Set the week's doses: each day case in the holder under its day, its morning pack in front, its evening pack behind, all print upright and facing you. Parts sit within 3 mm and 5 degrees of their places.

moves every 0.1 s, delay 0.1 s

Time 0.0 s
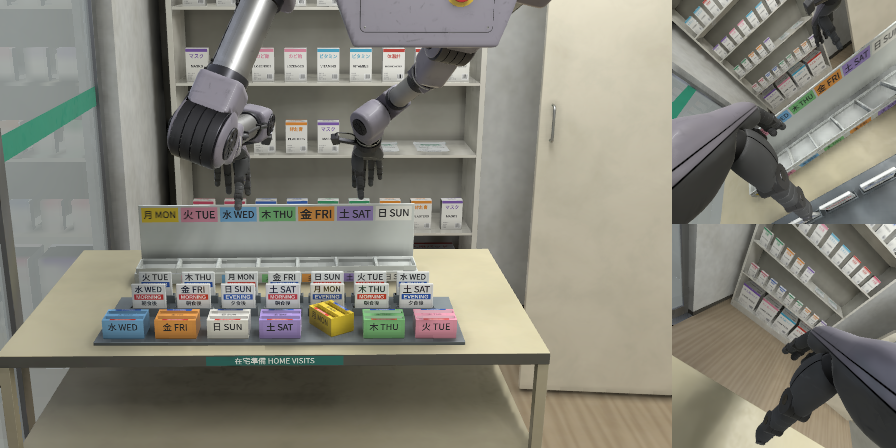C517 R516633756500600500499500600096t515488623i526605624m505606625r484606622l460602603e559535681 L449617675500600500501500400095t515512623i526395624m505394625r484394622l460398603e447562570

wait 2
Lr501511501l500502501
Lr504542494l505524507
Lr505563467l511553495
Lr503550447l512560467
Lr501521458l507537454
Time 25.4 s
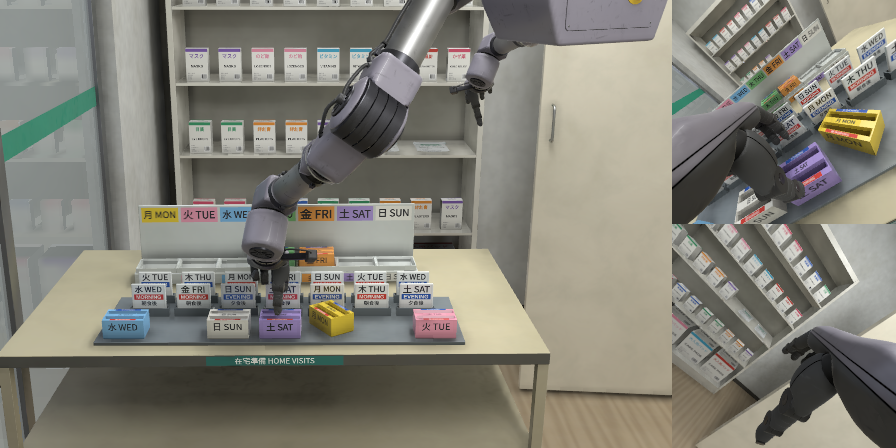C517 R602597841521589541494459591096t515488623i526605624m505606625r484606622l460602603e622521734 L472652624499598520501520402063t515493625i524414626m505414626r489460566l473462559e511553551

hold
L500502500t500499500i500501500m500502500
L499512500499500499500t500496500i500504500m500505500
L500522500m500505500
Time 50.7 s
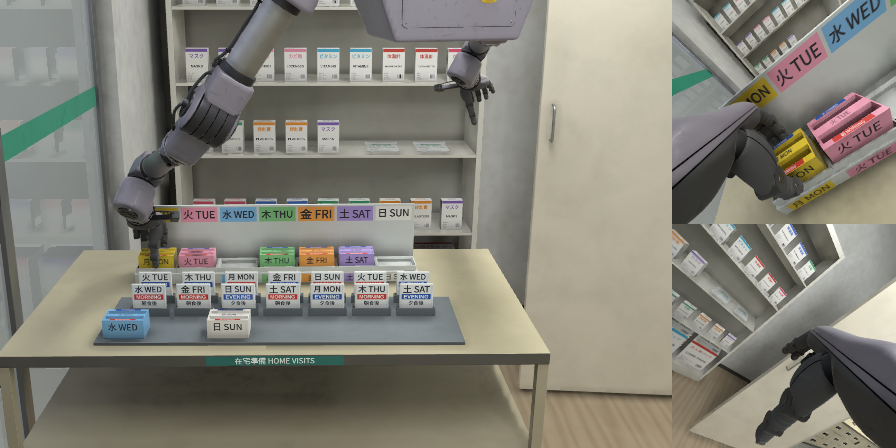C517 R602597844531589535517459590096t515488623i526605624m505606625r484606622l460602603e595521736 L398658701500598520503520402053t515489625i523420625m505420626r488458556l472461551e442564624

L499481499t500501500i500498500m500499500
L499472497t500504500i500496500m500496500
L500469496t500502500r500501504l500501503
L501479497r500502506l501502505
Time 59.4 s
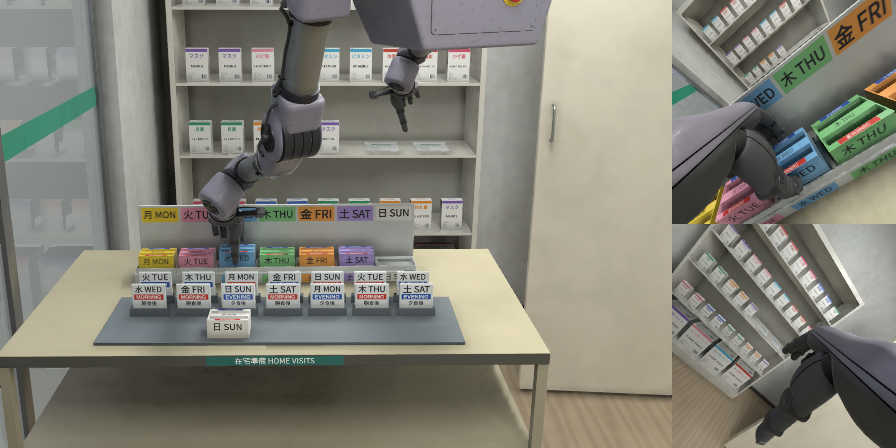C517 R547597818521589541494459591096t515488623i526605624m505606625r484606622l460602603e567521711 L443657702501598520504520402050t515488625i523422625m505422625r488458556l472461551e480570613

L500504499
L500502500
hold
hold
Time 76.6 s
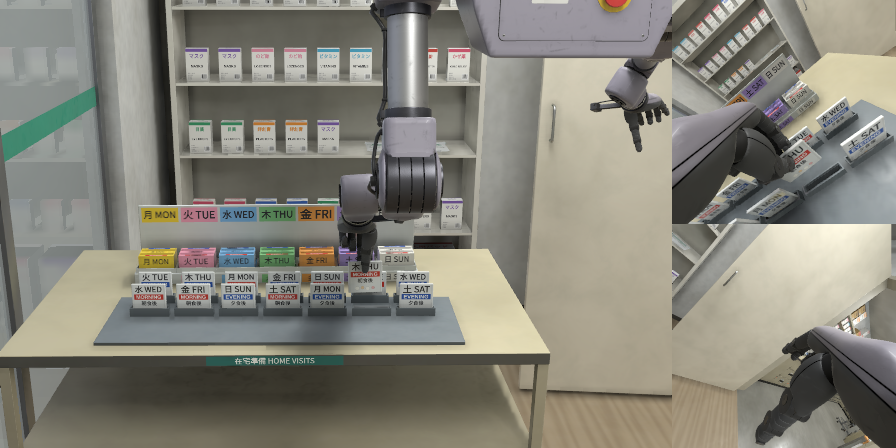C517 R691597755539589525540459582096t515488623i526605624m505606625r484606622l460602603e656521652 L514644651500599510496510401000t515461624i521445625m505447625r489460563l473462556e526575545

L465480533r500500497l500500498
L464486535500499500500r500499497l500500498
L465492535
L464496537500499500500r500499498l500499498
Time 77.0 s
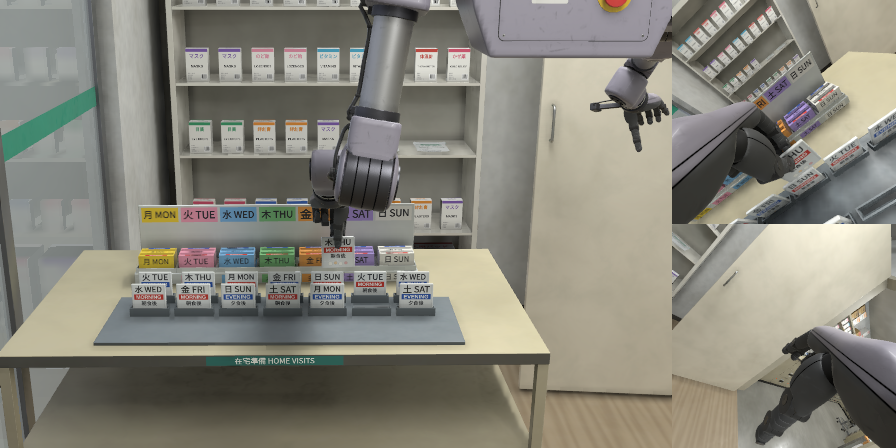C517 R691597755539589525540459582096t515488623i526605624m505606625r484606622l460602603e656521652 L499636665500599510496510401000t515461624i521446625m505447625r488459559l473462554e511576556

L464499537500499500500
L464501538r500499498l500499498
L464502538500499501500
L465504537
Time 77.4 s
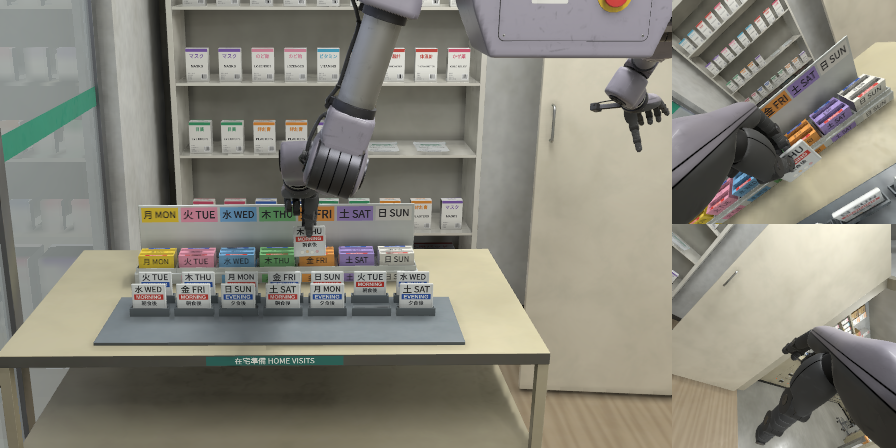C517 R691597755539589525540459582096t515488623i526605624m505606625r484606622l460602603e656521652 L484636681501600510497510401000t515461624i521446625m505447625r488458557l473461552e499575573

L466504536501499500500r500499499l500499499
L467503534
L475502526
L482501519500499501500
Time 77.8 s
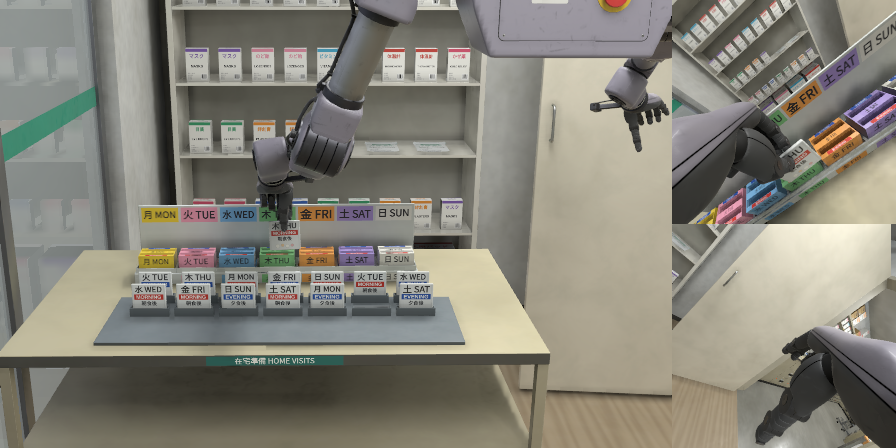C517 R691597755539589525540459582096t515488623i526605624m505606625r484606622l460602603e656521652 L470638696501599510498511401000t515461624i521446625m505447625r488457555l472460551e494571592

L492501509
hold
hold
hold
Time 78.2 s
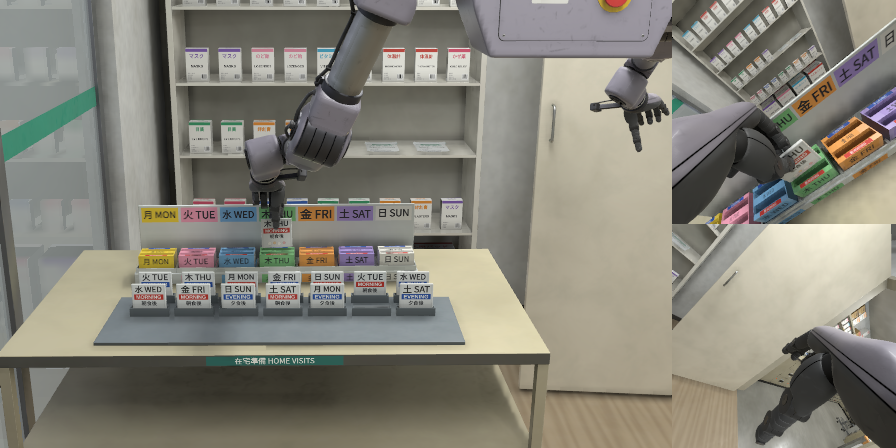C517 R691597755539589525540459582096t515488623i526605624m505606625r484606622l460602603e656521652 L466638700500599510499510401000t515461624i521446625m505447625r488457555l472460551e493568599

hold
hold
L501500500
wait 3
L500504501498501501500
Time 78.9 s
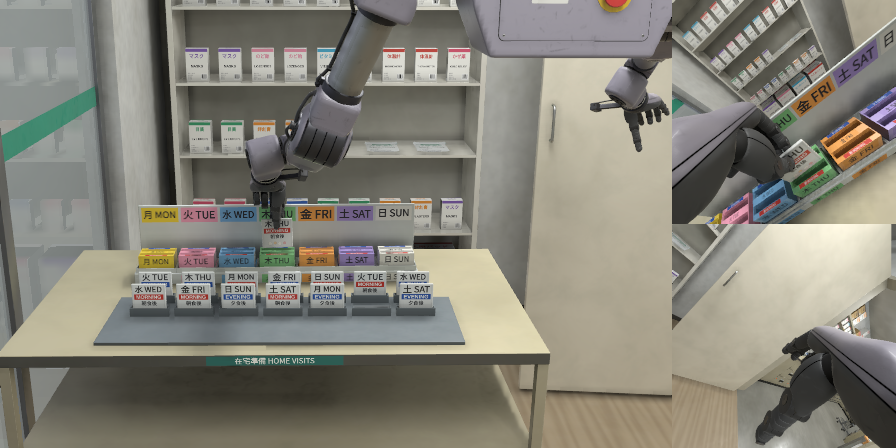C517 R691597755539589525540459582096t515488623i526605624m505606625r484606622l460602603e656521652 L467638700500599510499510401000t515461624i521446625m505447625r488457555l472460551e493568599

L500508501496502501500
L500510501497502501500
L500511500
L500515500
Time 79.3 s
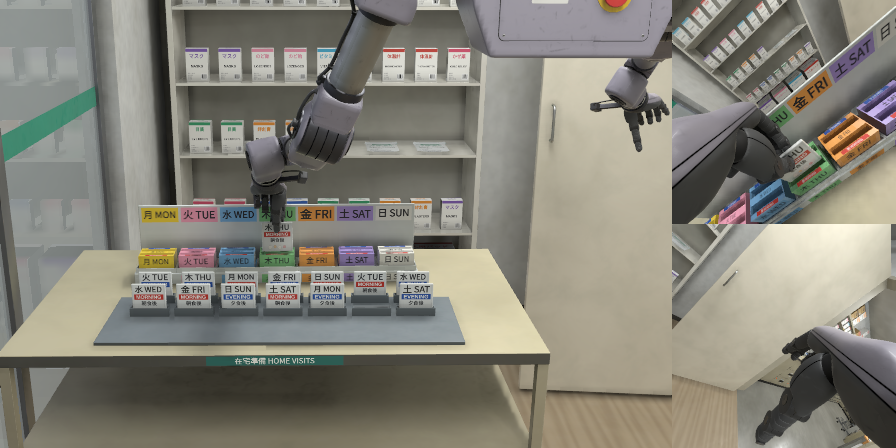C517 R691597755539589525540459582096t515488623i526605624m505606625r484606622l460602603e656521652 L467641700499600507497507400000t515461624i521446625m505447625r488457555l472460551e494567602

L500518500
L500517500
L500513500
L500507500
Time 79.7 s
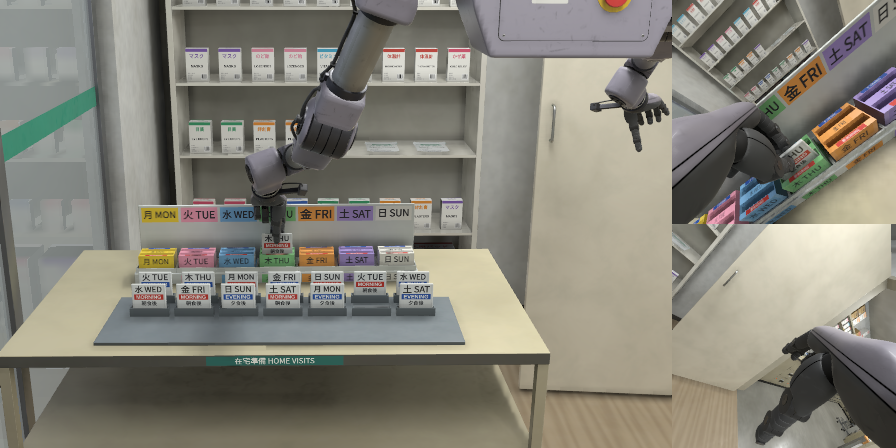C517 R691597755539589525540459582096t515488623i526605624m505606625r484606622l460602603e656521652 L467647700499600507497507400000t515461624i521446625m505447625r488457555l472460551e496566607

hold
hold
hold
Lt500490496i500505498m500504498
L500501500t500497499i500502499m500501499
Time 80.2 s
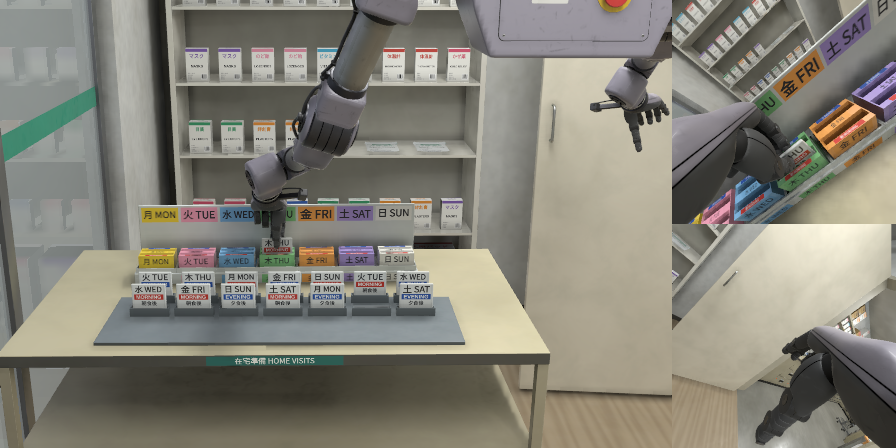C517 R691597755539589525540459582096t515488623i526605624m505606625r484606622l460602603e656521652 L467650700499600507497507400000t515461624i521446625m505447625r488457555l472460551e496566608

Lt500501500i500499500m500499500
hold
Lt500501500i500499500m500499500
L500499500i500499500
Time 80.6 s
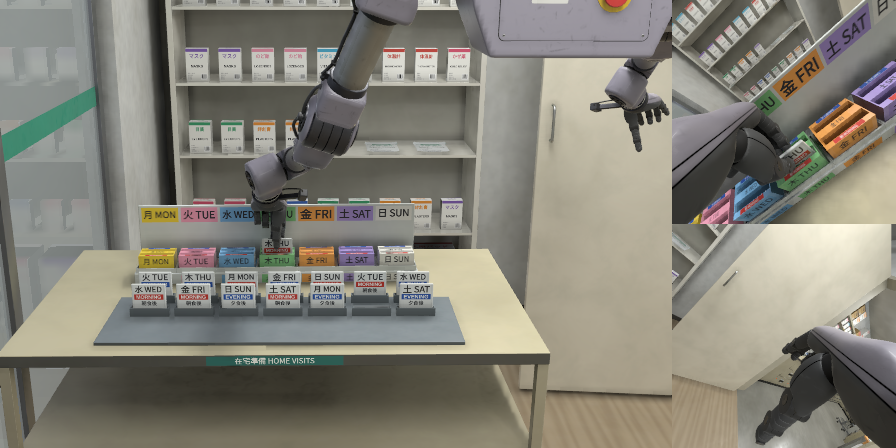C517 R691597755539589525540459582096t515488623i526605624m505606625r484606622l460602603e656521652 L467650700499600507497507400003t515463624i521444625m505445625r488457555l472460551e496565609

L500494500t500502500i500498500m500498500
L500488500
L499481500i500498500m500497500r500501502l500501502
L500477500m500497500r500502506l500501504
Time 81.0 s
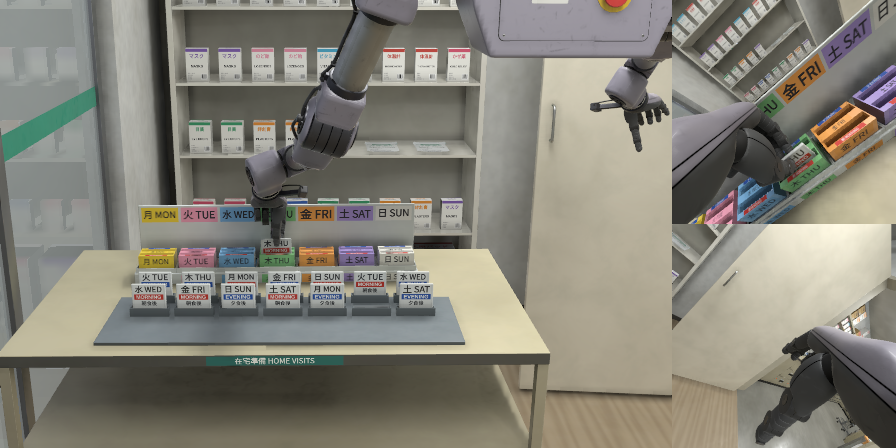C517 R691597755539589525540459582096t515488623i526605624m505606625r484606622l460602603e656521652 L467648700499600507497507400005t515464624i521443625m505444625r488457555l472460551e496566606

L500483500r500503507l501502505
Li500499500r500502506l500502505
Lt500501500r500501505l500501504
Lr500500503l500500503
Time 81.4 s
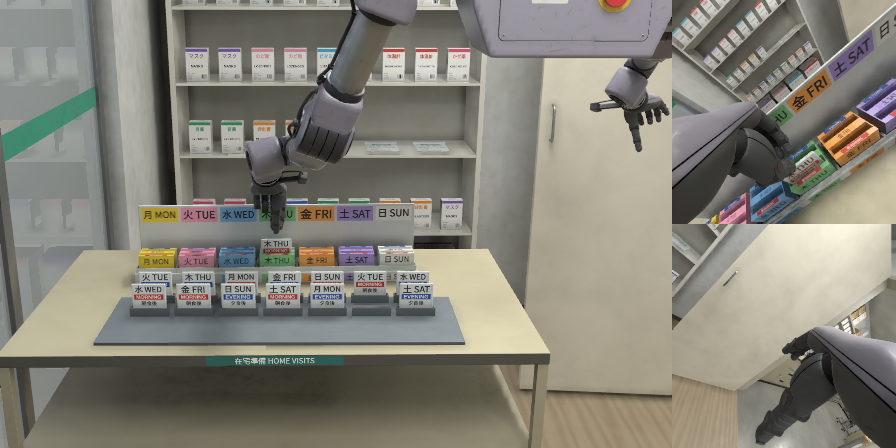C517 R691597755539589525540459582096t515488623i526605624m505606625r484606622l460602603e656521652 L467641700499600507497507400009t515465624i521441625m505441625r489460562l473462555e494567602

L500500498t500503500i500497500m500498500
L501502489t500505500i500495500m500496500r500500501l500500501
L503504476m500496500
L504506463
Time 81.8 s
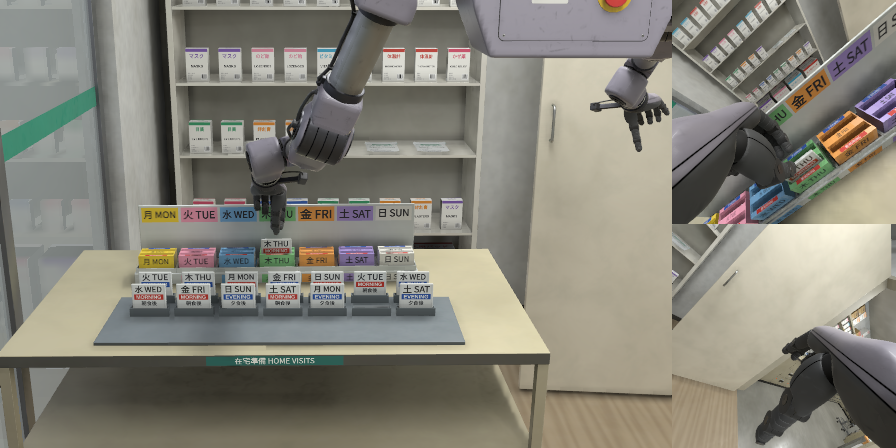C517 R691597755539589525540459582096t515488623i526605624m505606625r484606622l460602603e656521652 L467641698499600507497507400014t515468624i522438625m505439625r489460566l473462559e494568600

L506507454501501499500
L506508449
L506508448
L506508449501500499500
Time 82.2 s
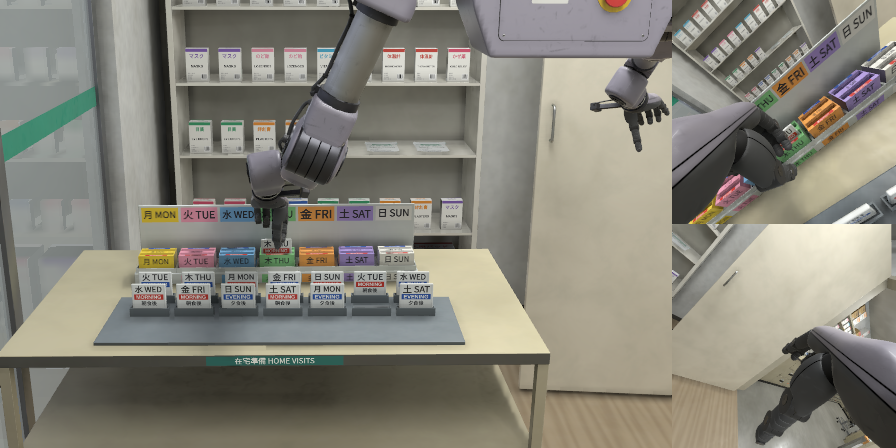C517 R691597755539589525540459582096t515488623i526605624m505606625r484606622l460602603e656521652 L469644679499600508496508400019t515470624i522436625m505436625r489460566l473462559e490571579

L506509449502501499500
L506509450
L506508454
L504506463
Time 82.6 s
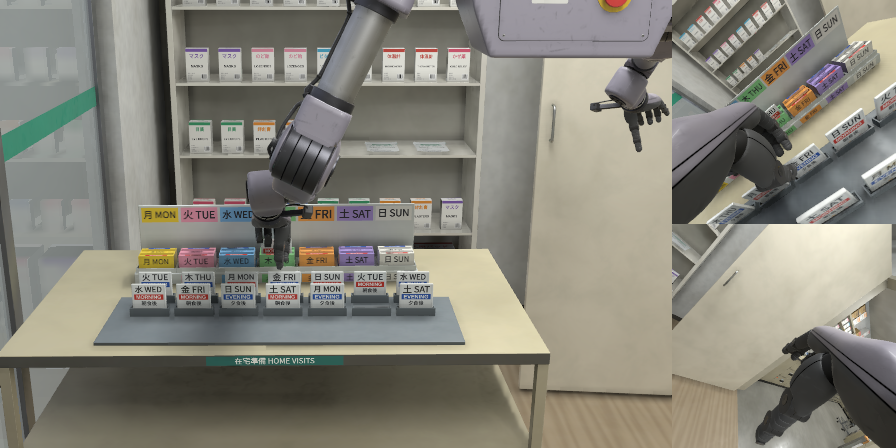C517 R691597755539589525540459582096t515488623i526605624m505606625r484606622l460602603e656521652 L471647658500600510495510401019t515470624i522436625m505436625r489460566l473462559e487569557

L503505475500500499500
L501503488
hold
L500500500
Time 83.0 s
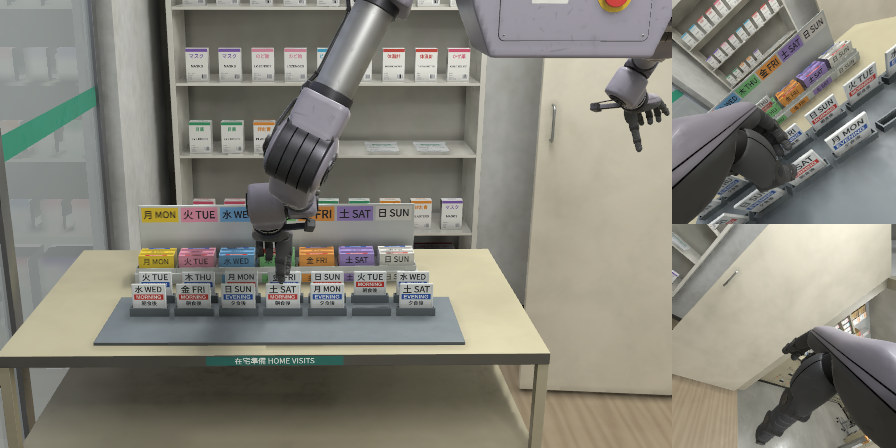C517 R691597755539589525540459582096t515488623i526605624m505606625r484606622l460602603e656521652 L473649646501600510495510401019t515470624i522436625m505436625r489460566l473462559e486566548

hold
L500502500t500499500m500501500
L500508500501500500500t500496500i500504500m500505500
L501514500
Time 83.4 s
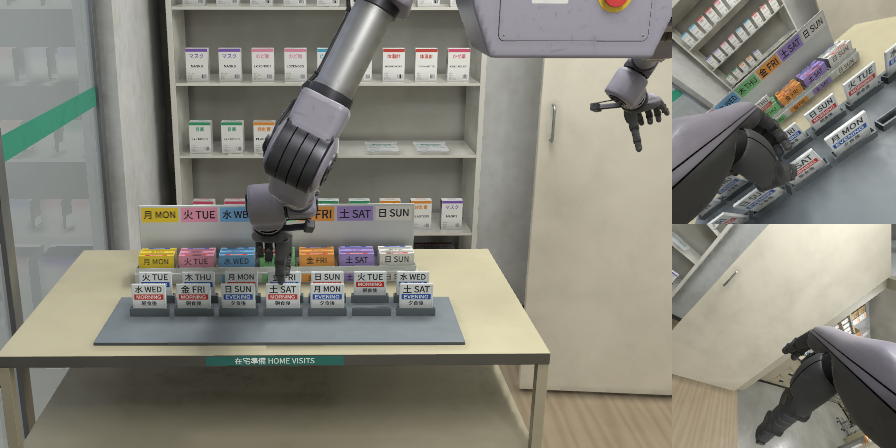C517 R691597755539589525540459582096t515488623i526605624m505606625r484606622l460602603e656521652 L472650646501600510495510401018t515470624i522436625m505437625r489460566l473462559e486566548

L501516500t500496500i500504500m500505500
L500515500t500497500i500504500m500505500
L500509500t500497500i500504500m500505500
L500503500t500497500i500504500m500505500
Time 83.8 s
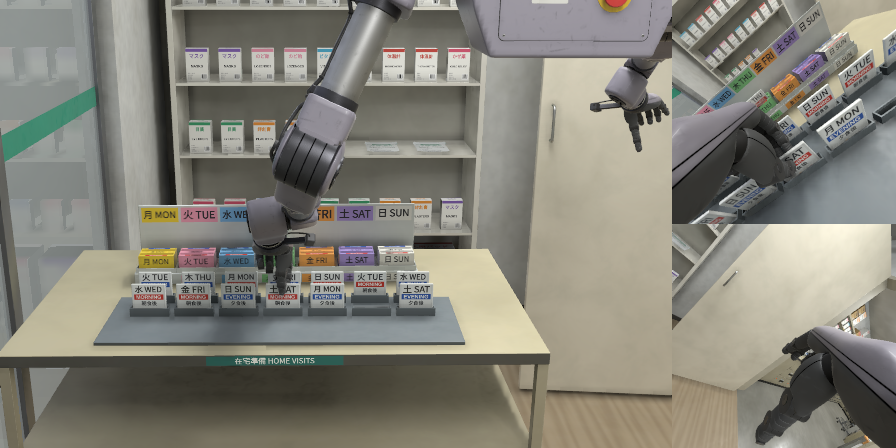C517 R691597755539589525540459582096t515488623i526605624m505606625r484606622l460602603e656521652 L473656646501599511495511401007t515465624i521441625m505444625r489460566l473462559e489568551

Lt500497500i500504500m500505500
Lt500497500i500504500
Lt500501500i500505500m500500499
L500499499t500498500i500501500m500502499
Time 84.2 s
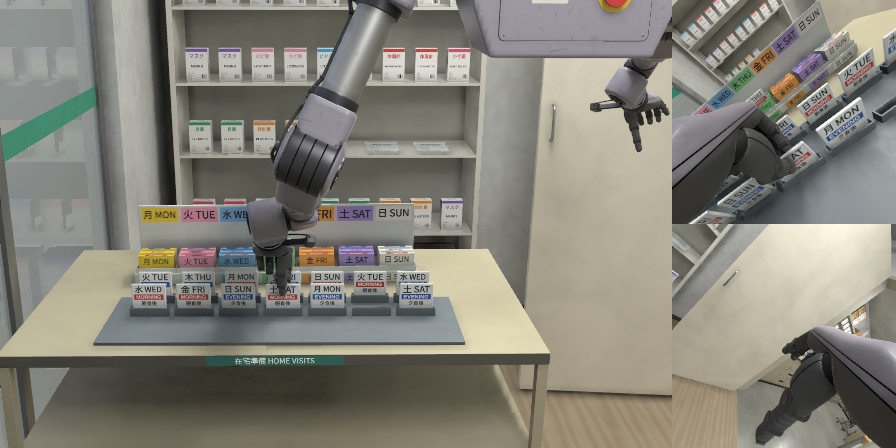C517 R691597755539589525540459582096t515488623i526605624m505606625r484606622l460602603e656521652 L473656646501599511495511401002t515464624i521446625m505447626r489460566l473462559e489568551

L500491500t501492498i500502499m500505498r500499498l500500499
L501480502t502485495i500504498m500507497r500500497l500500497
L507470510t502485494i500505497m500507496r500500497
L515465520t501485495i499507497m500508496r500500497
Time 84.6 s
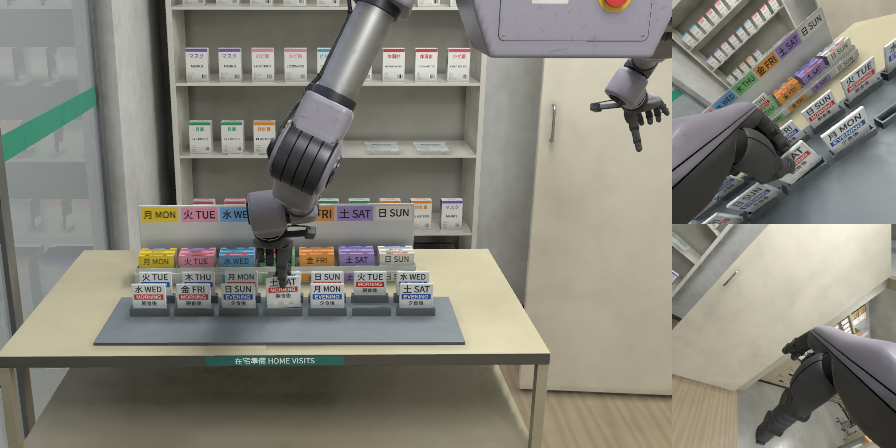C517 R691597755539589525540459582096t515488623i526605624m505606625r484606622l460602603e656521652 L473651647501599510495510401000t515462624i521446625m505448625r489460564l473462557e488567549

L522467531t501487495r500500497l500500498
L527473537r500500497l500500498
L530481541500499500500r500500497l500500498
L531487543r500499497l500499498
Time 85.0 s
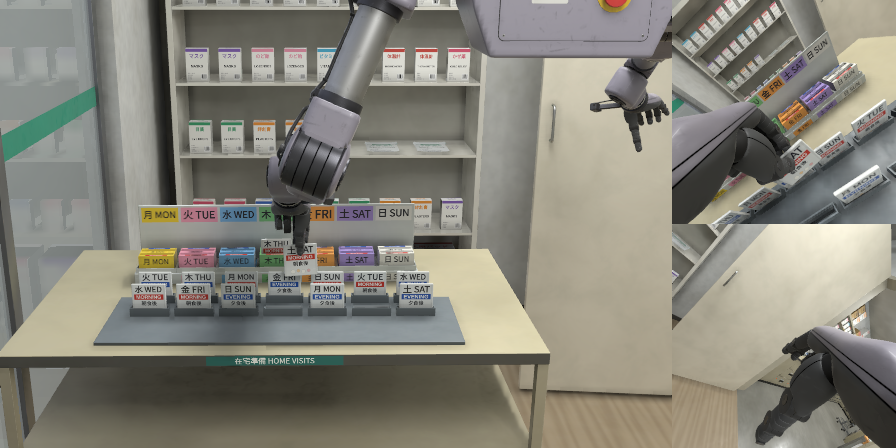C517 R691597755539589525540459582096t515488623i526605624m505606625r484606622l460602603e656521652 L483638660500599510496510401000t515462624i521446625m505449625r489460560l473462555e491569552

L531493544
L532498545501499500500
L531502545r500499498l500499498
L531505545500499500500
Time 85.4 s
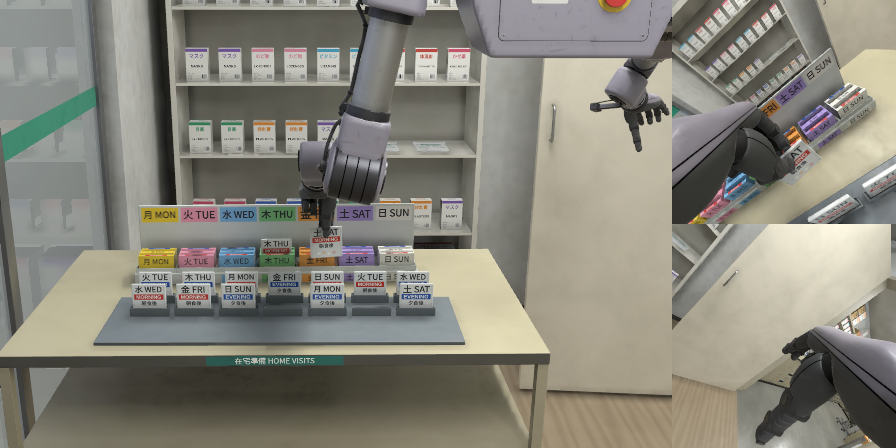C517 R691597755539589525540459582096t515488623i526605624m505606625r484606622l460602603e656521652 L497636679500599511497511401000t515462624i521446625m505449625r488459557l473461553e507577569

L530505544
L529504541
L523503533
L516503522
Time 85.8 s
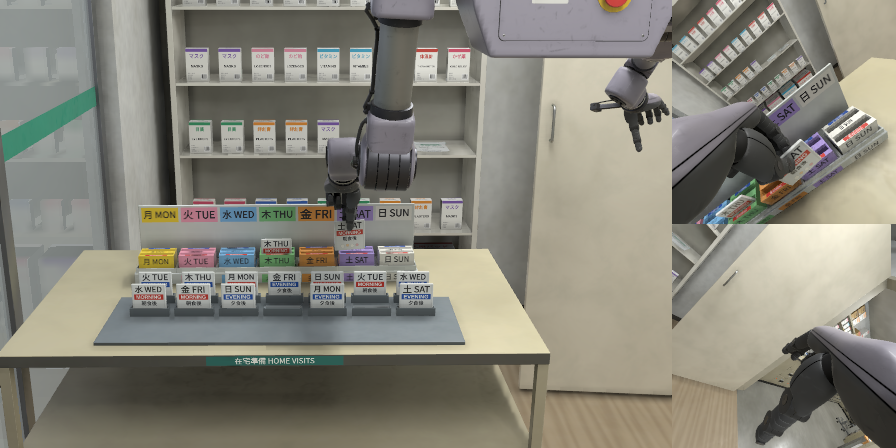C517 R691597755539589525540459582096t515488623i526605624m505606625r484606622l460602603e656521652 L510638697500599511498511401000t515462624i521446625m505449625r488458556l472461551e521577588

L508502510
hold
hold
hold
hold
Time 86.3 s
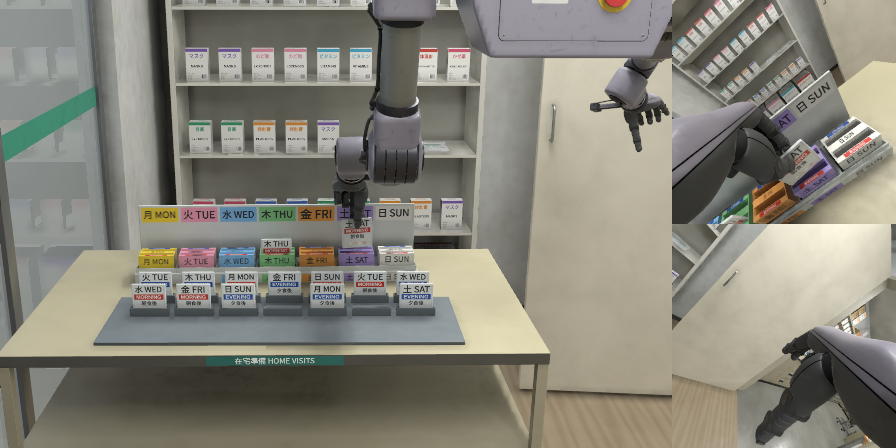C517 R691597755539589525540459582096t515488623i526605624m505606625r484606622l460602603e656521652 L513638701500599511498511401000t515462624i521446625m505449625r488458556l472461551e524576595

hold
L499500500
hold
L499500500
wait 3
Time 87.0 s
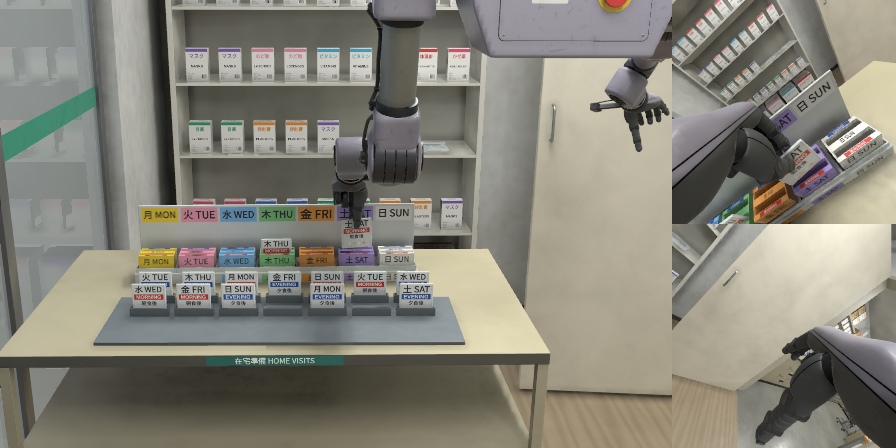C517 R691597755539589525540459582096t515488623i526605624m505606625r484606622l460602603e656521652 L512638701500599511498511401000t515462624i521446625m505449625r488458556l472461551e524576594

L500502500500502500500
L501503500499505501500
L501503500499507502500
L501503501499506502500
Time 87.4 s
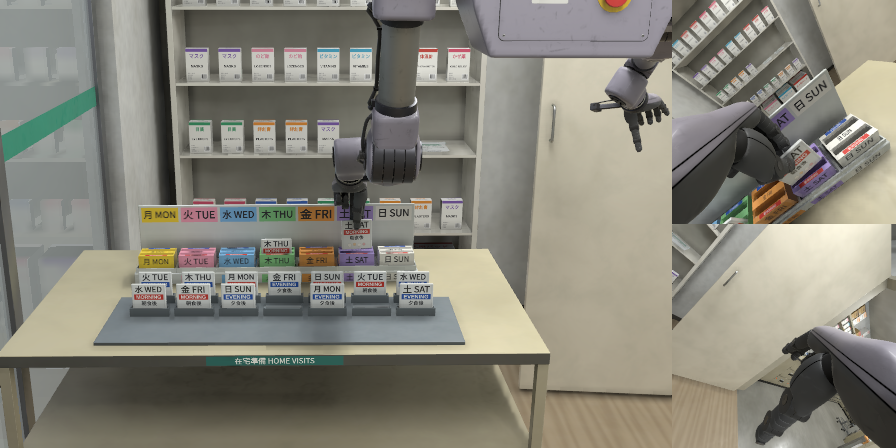C517 R691597755539589525540459582096t515488623i526605624m505606625r484606622l460602603e656521652 L512639701500599510493510401000t515462624i521446625m505449625r488458556l472461551e523576595

L500507500499504501500t500486495m500508496r500499500l500499499
L500510500
L500515500
L500519500
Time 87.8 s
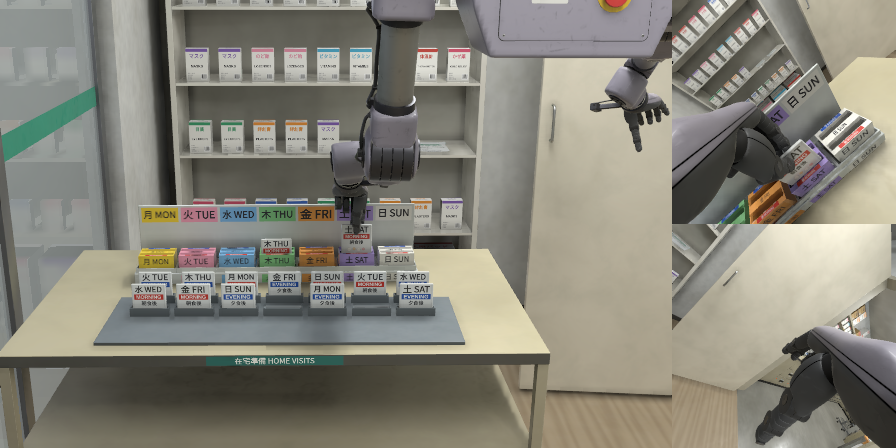C517 R691597755539589525540459582096t515488623i526605624m505606625r484606622l460602603e656521652 L512642701499600509488509401000t515462624i521446625m505449625r488457556l472460551e523575597

L500517500
L500512500
L501507500
hold
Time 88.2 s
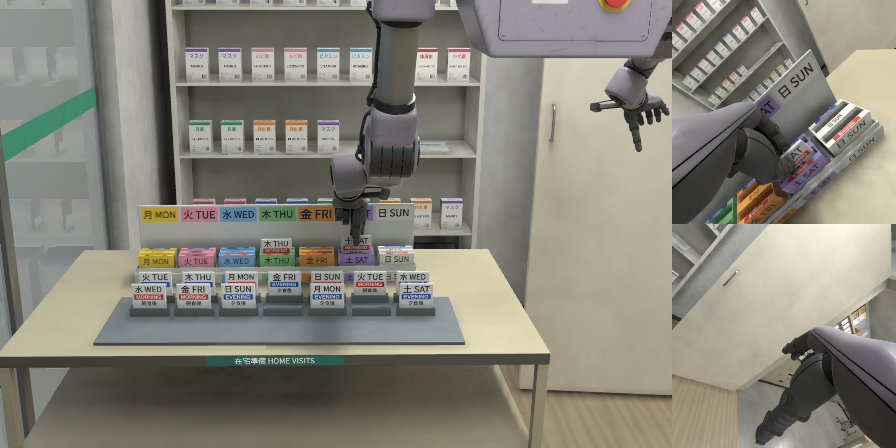C517 R691597755539589525540459582096t515488623i526605624m505606625r484606622l460602603e656521652 L512649701499600509488509401000t515462624i521446625m505449625r488457556l472460550e523575599

hold
hold
Lt500493498i500504499m500504498
L500501500t499500500i500501500m500501500
Lt500501500i500499500m500499500
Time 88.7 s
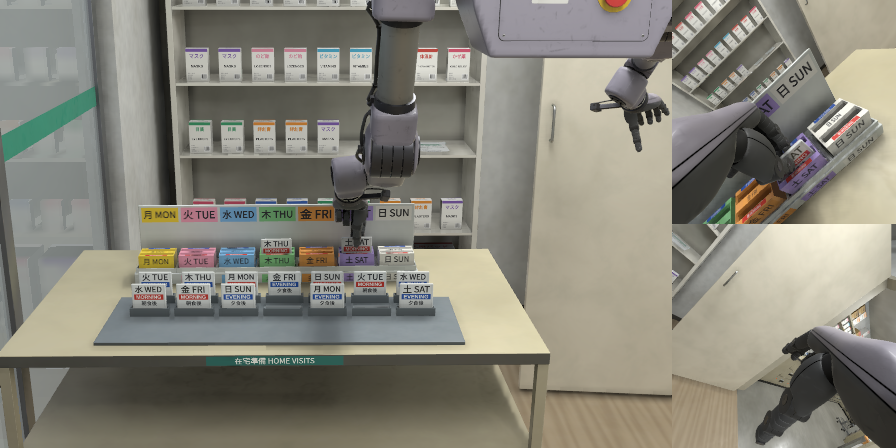C517 R691597755539589525540459582096t515488623i526605624m505606625r484606622l460602603e656521652 L513649701499600509488509401001t515463624i521446625m505448625r488457556l472460550e523575599

hold
Lt500500499i500498500m500499500
L500499500t500501500m500499500
L500494500t500503500i500497500m500497500
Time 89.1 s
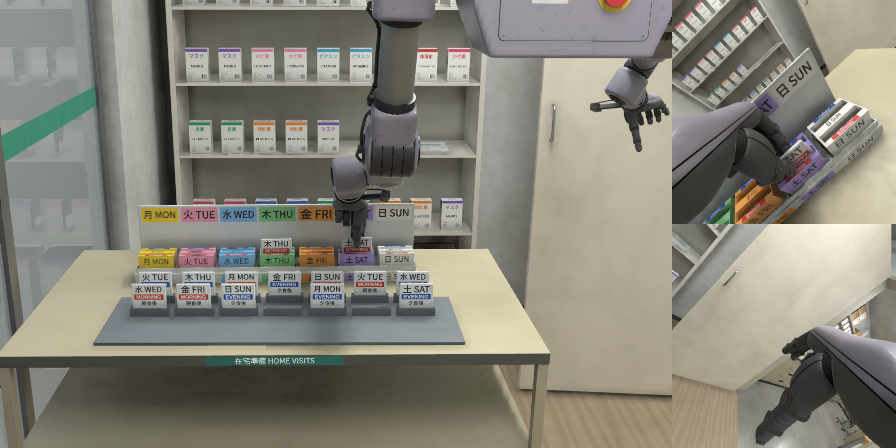C517 R691597755539589525540459582096t515488623i526605624m505606625r484606622l460602603e656521652 L513650701499600509488509401003t515464624i521444625m505447626r488457556l472460550e523575600

L500488500
L500480500t500501500i500498500m500496500r500501503l500501503
L500476500i500498500m500496500r500502506l501502505
L500483500t500499500r500503507l501502506
